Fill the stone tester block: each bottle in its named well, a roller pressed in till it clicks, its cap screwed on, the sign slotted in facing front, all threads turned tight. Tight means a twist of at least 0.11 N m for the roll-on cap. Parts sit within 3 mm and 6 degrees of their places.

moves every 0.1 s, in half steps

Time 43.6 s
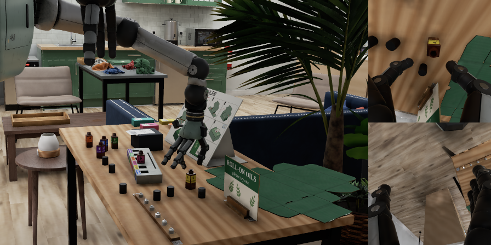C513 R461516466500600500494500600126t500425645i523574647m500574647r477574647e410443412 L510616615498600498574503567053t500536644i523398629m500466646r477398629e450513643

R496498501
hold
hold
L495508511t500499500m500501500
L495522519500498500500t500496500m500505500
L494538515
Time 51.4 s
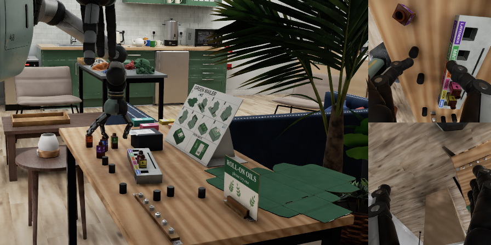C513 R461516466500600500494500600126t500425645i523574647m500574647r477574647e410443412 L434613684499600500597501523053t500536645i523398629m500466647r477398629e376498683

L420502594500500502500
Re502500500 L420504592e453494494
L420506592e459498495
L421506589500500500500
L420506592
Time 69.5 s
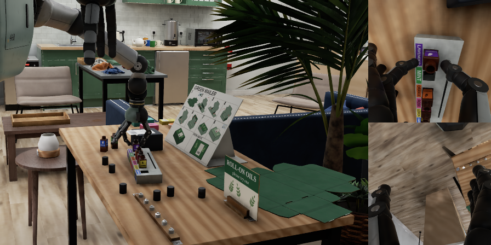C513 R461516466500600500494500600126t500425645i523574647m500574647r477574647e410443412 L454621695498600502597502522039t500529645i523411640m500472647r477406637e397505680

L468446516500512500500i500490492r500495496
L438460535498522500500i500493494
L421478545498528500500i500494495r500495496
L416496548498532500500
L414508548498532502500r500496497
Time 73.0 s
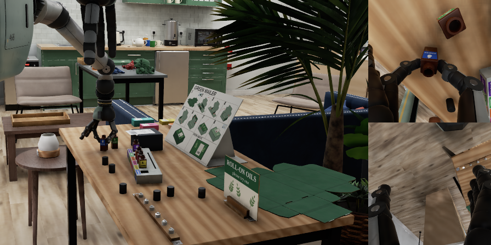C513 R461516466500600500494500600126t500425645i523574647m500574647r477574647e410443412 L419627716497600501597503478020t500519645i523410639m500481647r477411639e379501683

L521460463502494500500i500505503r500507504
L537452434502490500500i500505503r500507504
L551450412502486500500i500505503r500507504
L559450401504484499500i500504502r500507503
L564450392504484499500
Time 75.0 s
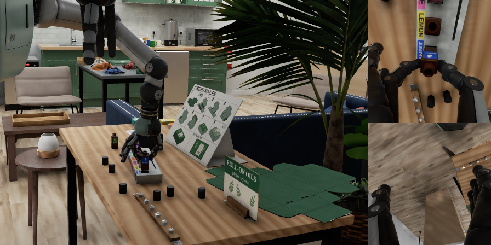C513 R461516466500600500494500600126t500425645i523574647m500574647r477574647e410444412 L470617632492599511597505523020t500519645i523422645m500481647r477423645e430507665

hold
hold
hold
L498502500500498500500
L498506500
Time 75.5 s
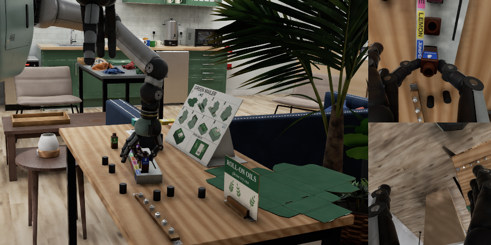C513 R461516466500600500494500600126t500425645i523574647m500574647r477574647e410443412 L470618631492599511597505523020t500519645i523422645m500481647r477423645e430507665

L498508498
L499506496
L499506494
L497508496498500498500
L496508503494500499500
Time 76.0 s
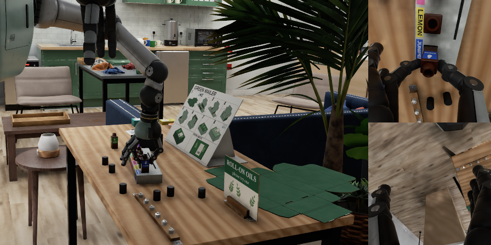C513 R461516466500600500494500600126t500425645i523574647m500574647r477574647e410443412 L470620631493599510597505524020t500519645i523422645m500481647r477423645e430508665

L497506506490500497500
L497506506490500497500
L497508506492500497500
L499508504492500497500
L497508505494500497500
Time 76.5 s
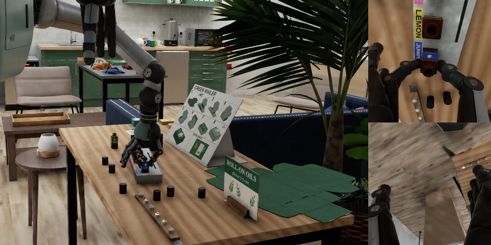C513 R461516466500600500494500600126t500425645i523574647m500574647r477574647e410444412 L470623632494600502597505523020t500519645i523422645m500481647r477423645e426509668

L497508505
L498508500
L498506498500500500500
L498502500
hold
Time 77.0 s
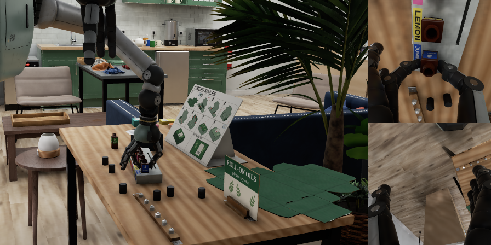C513 R461516466500600500494500600126t500425645i523574647m500574647r477574647e410443412 L470625632495600500597505523020t500519645i523422645m500481647r477423645e425510668

hold
Lt500489496m500518493
Lt500495499m500508498
L498498498500502500500t500501500m500500501
Lm500499500
Lt500501500
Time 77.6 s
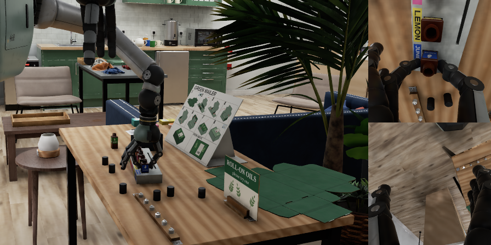C513 R461516466500600500494500600126t500425645i523574647m500574647r477574647e410443412 L470625632495600500597505522024t500521645i523422645m500480647r477423645e425510668

L498498500m500499499
L498492500t500502499i500498499m500498499r500498499
L498480500t500507499i500493497m500494499r500493497
L497458505500496500500t500510500i500485492m500491500r500484492
L491440519500488500500t500512500i500484490m500490500r500485492
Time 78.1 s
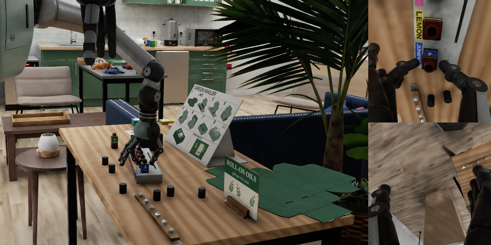C513 R461516466500600500494500600126t500425645i523574647m500574647r477574647e410443412 L469620633495600500597505523034t500526645i523415642m500474646r477415642e423508670

L475448556500470500500t500510500i500486490m500491500r500487491
L460468590500452500500i500489492r500491493
L452484607500446500500r500492493
L449492614500444500500i500495496r500494495
L449496612500442500500
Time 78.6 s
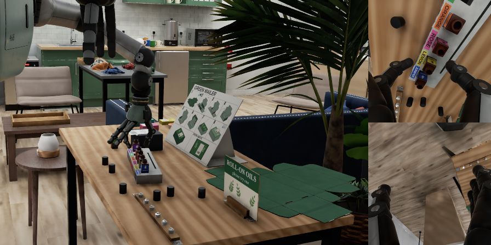C513 R461516466500600500494500600126t500425645i523574647m500574647r477574647e410444412 L461612653495600498582505557052t500535645i523399630m500466646r477400631e403503679

L452498609502444498500
L452500609502444498500
L450502608500444500500
L450504610500444500500
L450504610502444498500
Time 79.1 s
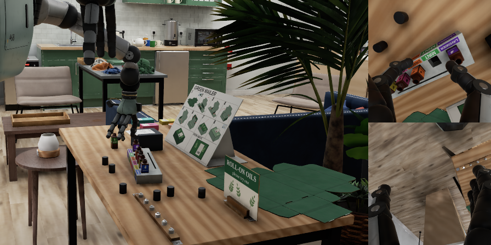C513 R461516466500600500494500600126t500425645i523574647m500574647r477574647e410443412 L447613686497600496536505593053t500536645i523397629m500465646r477398629e387500683

L450504608502444498500
L450504608502444500500
L452506607502444500500
L452506603502446500500
L456506595502450500500
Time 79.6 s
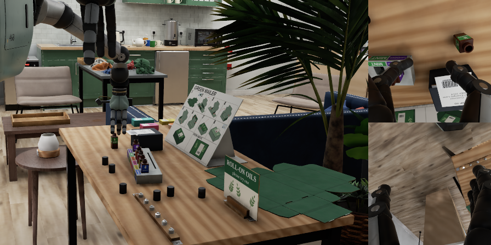C513 R461516466500600500494500600126t500425645i523574647m500574647r477574647e410443412 L434615716500600496483504598053t500536645i523397629m500465646r477398629e383501683

L462504580502458500500
L475502554504472499500
L484500530502484500500
L493498511
L498498500502498500500
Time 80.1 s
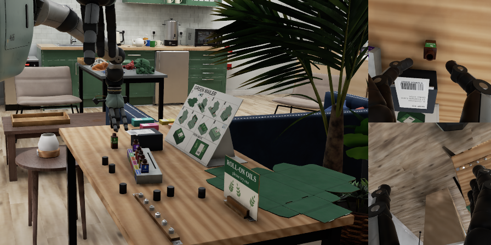C513 R461516466500600500494500600126t500425645i523574647m500574647r477574647e410444412 L428617730501600496460504591053t500536645i523397629m500465646r477398629e387503682

hold
L498496498
L498500498t500498500m500501500
L496514499500498500500t500495500m500505500
L496526499500494500500
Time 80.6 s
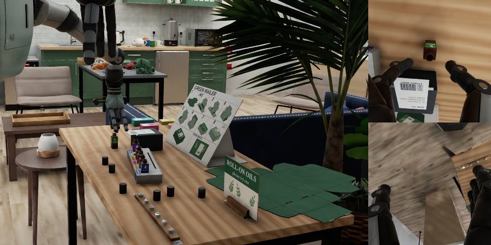C513 R461516466500600500494500600126t500425645i523574647m500574647r477574647e410443412 L428618730501600497459503591050t500535645i523397629m500466646r477398629e388504682

L498530498t500495500m500505500
L497528496t500495500m500505500
L497524496t500495500m500505500
L498520498t500495500m500505500
L498514498t500495500m500504500
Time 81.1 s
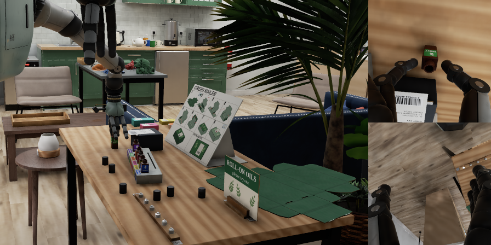C513 R461516466500600500494500600126t500425645i523574647m500574647r477574647e410444412 L427626730501600497457503590036t500528645i523397629m500474646r477398629e391508681

L498508498502500500500t500495500m500504500
Lt500495500m500504500
Lt500495500m500504500
Lt500495500m500504500
Lt500496500m500504500
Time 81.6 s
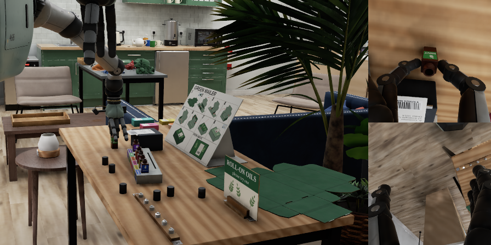C513 R461516466500600500494500600126t500425645i523574647m500574647r477574647e410444412 L427628730501600498457503590025t500522645i523397629m500479646r477398629e392509681

Lt500499500m500501500
Lt500496498i500502502m500508497r500502502
Lt500491496i500506505m500515494r500506505
Lt500488495m500519492
L498498498i500506505m500518493r500506505
Li500506505r500506505
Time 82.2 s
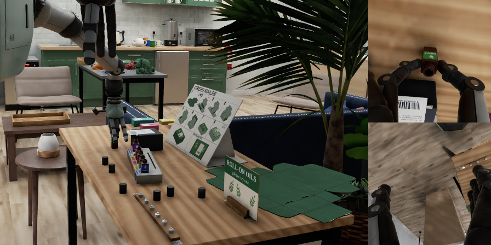C513 R461516466500600500494500600126t500425645i523574647m500574647r477574647e410443412 L427628730501600498457503590021t500519644i523403634m500481646r477403634e392509681

L498496498i500506505r500507505
L499486496i500507505r500507505
L499474492500498500500
L492462471500484500500r500506503
L488454443498470502500i500503502r500504502
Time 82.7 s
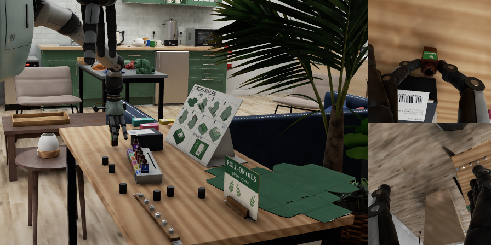C513 R461516466500600500494500600126t500425645i523574647m500574647r477574647e410444412 L427623727501600498452503588021t500519644i523411640m500481646r477412640e387505682

L489454417498456502500i500503502r500504502
L497460402496444503500r500505503
L510468396494434503500
L528474395494428503500
L550480404494426503500
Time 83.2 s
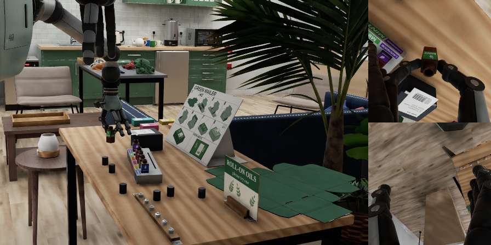C513 R461516466500600500494500600126t500425645i523574647m500574647r477574647e410443412 L427614705500600496417502556021t500519644i523414642m500481646r477418644e374496683

L566486418492424503500
L581494430492426501500
L589500445494432501500
L583510460494444501500
L569516474496458499500
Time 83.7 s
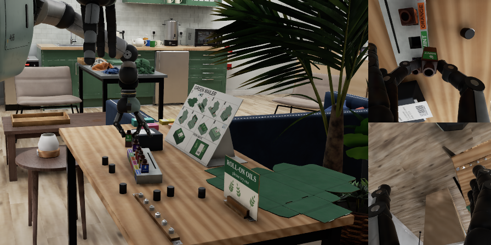C513 R461516466500600500494500600126t500425645i523574647m500574647r477574647e410443412 L450613685502599490401501488021t500519644i523414642m500481646r477419644e386501682

L545518486498474498500
L519516493498488498500
L504508497
L498502498
hold
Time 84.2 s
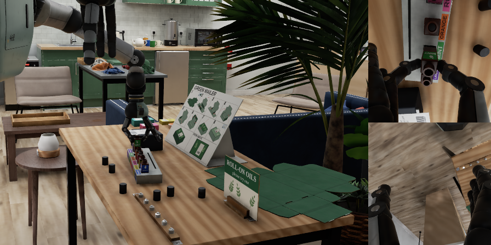C513 R461516466500600500494500600126t500425645i523574647m500574647r477574647e410443412 L457617683504599489403501475021t500519644i523414642m500481646r477419644e392504682

hold
L500498498502500500500
L500502498e506494499
L499506496502500498500
L500506498
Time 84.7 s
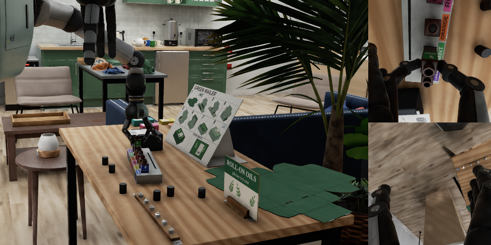C513 R461516466500600500494500600126t500425645i523574647m500574647r477574647e410444412 L457617683504599490403502476021t500519644i523414642m500481646r477419644e392504682

L496506501
L496506503
L497506505
L498506500504500499500
L499506494508500501500
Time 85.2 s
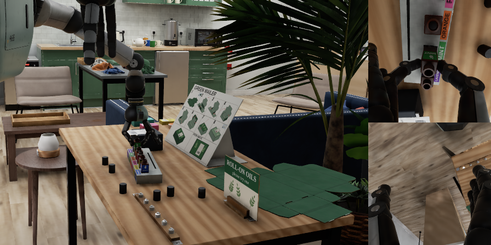C513 R461516466500600500494500600126t500425645i523574647m500574647r477574647e410444412 L457620684505599490403502475021t500519644i523414642m500481646r477419644e393504681

L499506492510500503500
L501506492510500503500
L501506492510500501500
L499508492508500501500
L499508494506500501500
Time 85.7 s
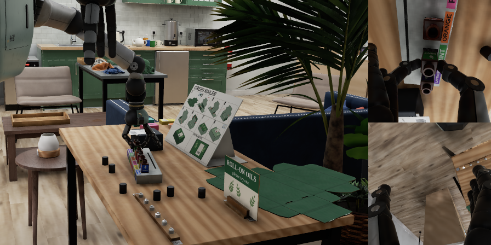C513 R461516466500600500494500600126t500425645i523574647m500574647r477574647e410444412 L457623683503600500403503476021t500519644i523414642m500481646r477419644e395506681

L499510496
L498510498
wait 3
Lt500491497i500499499m500516494
Lt500496499i500499500m500507498
Lt500501500m500500501
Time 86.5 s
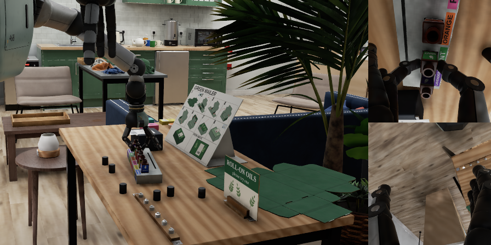C513 R461516466500600500494500600126t500425645i523574647m500574647r477574647e410444412 L457625682503600501403503476021t500519644i523414642m500481646r477419644e396507680

L498500498500502500500m500499500
Lt500501500i500501501
Lt500501500m500500499
L498490498
L498478498500498500500t500501500
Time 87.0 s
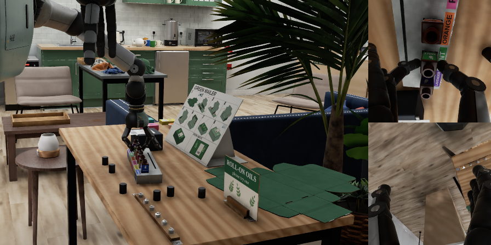C513 R461516466500600500494500600126t500425645i523574647m500574647r477574647e410444412 L457625682503600501403503477025t500521644i523414642m500479646r477419644e396506681

L500450498
L499422496
L499396494500502500500t500501500i500495497r500493496
L500390484500510500500t500502501i500491494m500499501r500488493
L507428447500540502500t500502501i500487490r500484489
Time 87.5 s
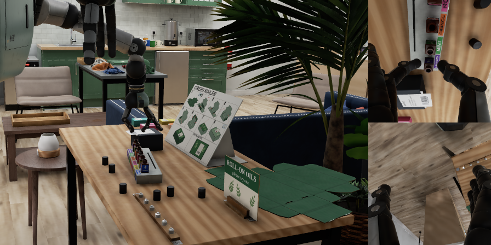C513 R461516466500600500494500600126t500425645i523574647m500574647r477574647e410444412 L458603681504600501402504479026t500522644i523411640m500479646r477414641e388500682

L514474407500570502500t500502501m500499501r500486490
L515506389498584502500m500499500
L517518387498586502500t500501500i500493494r500494495
L515524387500586500500t500501500r500497497e557512488
L513524387500584500500
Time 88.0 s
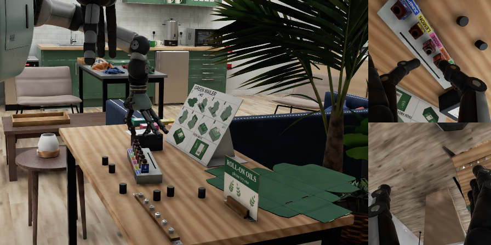C513 R461516466500600500494500600126t500425645i523574647m500574647r477574647e410443412 L462603653503600499415503552029t500524645i523403634m500477646r477400632e398502681

L513526389498584500500i500495495r500497497
L511530389498584500500i500497498
L515530387500584500500
L515532387500584500500i500496496
L515534389500584500500e588526448
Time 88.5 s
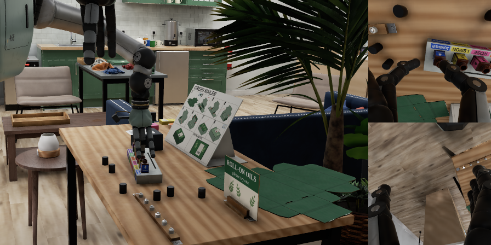C513 R461516466500600500494500600126t500425645i523574647m500574647r477574647e410443412 L466611622500600497479503598030t500524645i523400631m500477646r477401632e419510672

L513532391500584500500
L513532389498584500500
L511536391498582500500
L511536404500574498500
L510532422500562498500
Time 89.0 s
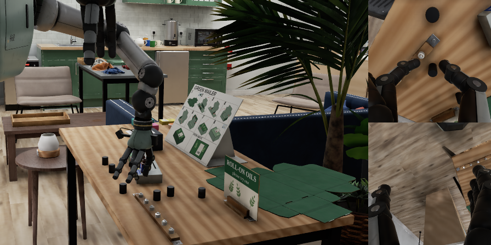C513 R461516466500600500494500600126t500425645i523574647m500574647r477574647e410443412 L470621593498600498554503584030t500524645i523398629m500477646r477400632e440518653

L504528455500536500500e532514455
L500526486e513508480
L498516500
hold
hold
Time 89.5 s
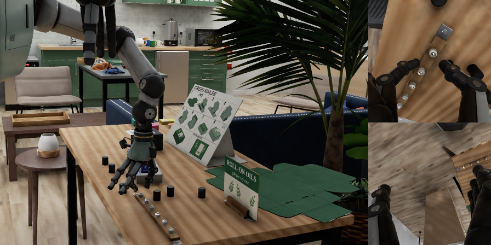C513 R461516466500600500494500600126t500425645i523574647m500574647r477574647e410444412 L471627587497600498567503574030t500524645i523398629m500477646r477400632e445520647

hold
L499508508498500498500t500498500m500501500r500497497
L498518514t500497499i500500501m500503499
L496522513t500493498i500503503m500509497r500499499
L497520505t500499500i500500501m500500501r500497497
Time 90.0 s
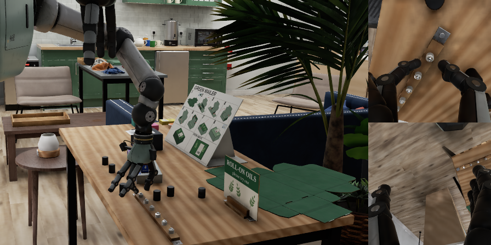C513 R461516466500600500494500600126t500425645i523574647m500574647r477574647e410444412 L471630589498600497567503575024t500522644i523398629m500480645r477401633e443521648

L496516503t500496499i500501501m500505499r500497497
L498512500t500502501i500499499m500497502r500496496
L498510500i500499499
L498506500m500497501r500496496
L498502500i500497497
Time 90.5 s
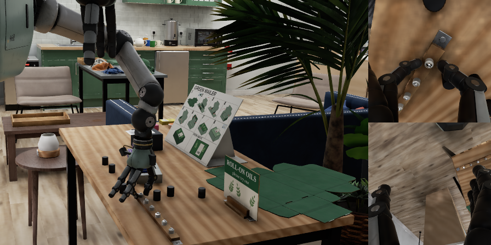C513 R461516466500600500494500600126t500425645i523574647m500574647r477574647e410444412 L471634589498600497567503575023t500521645i523399631m500480647r477402633e443523648

Lt500501500
hold
Lr500496496
Lt500498500i500498498m500502500r500495496
Lt500495500m500505500
hold
Lt500495500m500505500
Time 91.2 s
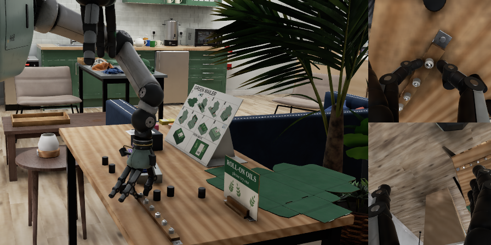C513 R461516466500600500494500600126t500425645i523574647m500574647r477574647e410444412 L471634589498600497567503574019t500519645i523400632m500482647r477399631e443524648

Lt500495500m500505500
Lt500495500m500506500
Lt500495500m500501499
Lt500495500m500501499
Lt500499499m500505498
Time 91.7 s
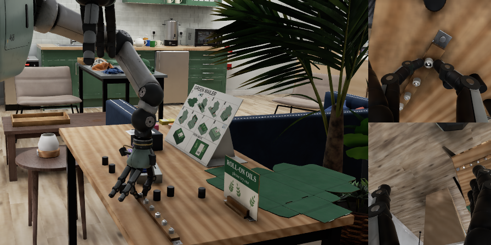C513 R461516466500600500494500600126t500425645i523574647m500574647r477574647e410444412 L471634589498600497567503574014t500514645i523400632m500483647r477398630e443523648

Lt500495497i500499499m500514495r500501500
Lt500490495i500502501m500522491r500504503
Lt500486494i500505504m500527488r500506505
Li500506504m500526488r500506505
Li500504503r500504503
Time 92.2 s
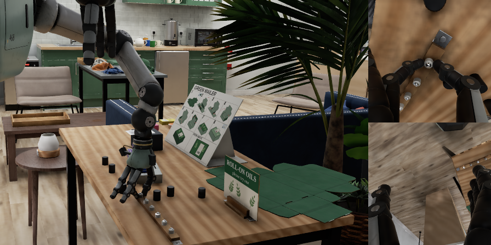C513 R461516466500600500494500600126t500425645i523574647m500574647r477574647e410444412 L471634589498600497567503574013t500514644i523406636m500484647r477406636e443523648

Li500503502r500503502
Lr500503502
hold
Lt500486494i500497498r500502501
Lt500491496i500496497m500519492r500498499
Lt500500499i500489492m500507497r500492494
Lt500506500i500490493m500498499r500491493
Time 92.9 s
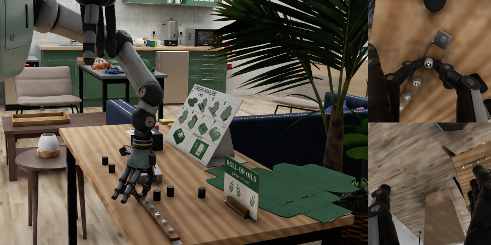C513 R461516466500600500494500600126t500425645i523574647m500574647r477574647e410444412 L471634589498600497567503574013t500514644i523412641m500484647r477410639e443523648

Lt500507500i500485488m500497499r500492494
Lt500508501i500491492r500492493
Lt500505501i500495496
Lt500502500i500498498
Lr500496497
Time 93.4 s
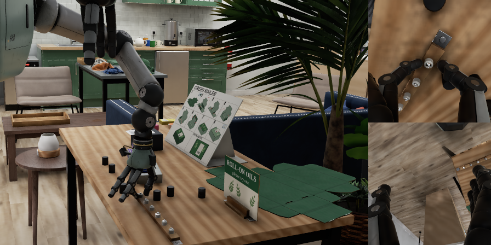C513 R461516466500600500494500600126t500425645i523574647m500574647r477574647e410444412 L471634589498600497567503574023t500521645i523398630m500481646r477400632e443524648

Lt500497500m500503500r500497497
L498498500502500502500t500496500m500504500
L498496500t500496500
Lt500496500m500504500
Lt500496500m500499500
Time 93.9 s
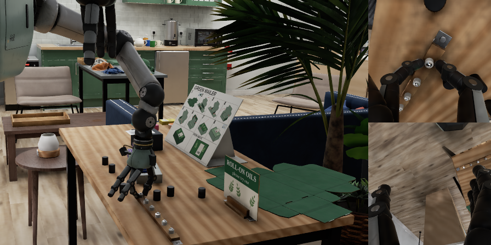C513 R461516466500600500494500600126t500425645i523574647m500574647r477574647e410444412 L471634589497600498567503574016t500517645i523398629m500484647r477397629e444523647

Lt500496500m500499500
Lt500496500
L498500500t500496500
Lt500496500
L496502501t500498499i500501501m500506498r500501501
Lt500493497i500505504m500515495r500504504
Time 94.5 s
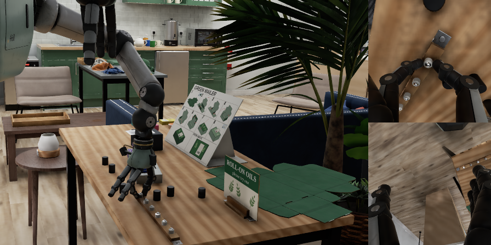C513 R461516466500600500494500600126t500425645i523574647m500574647r477574647e410444412 L471634589497600498567503575013t500513645i523398629m500482647r477398629e444523647

Lt500487494i500506505m500522491r500506505
Li500506505m500523490r500506505
Li500506505r500506505
Li500506504r500505504
L496500503498498500500t500491496i500501501m500517493r500502501
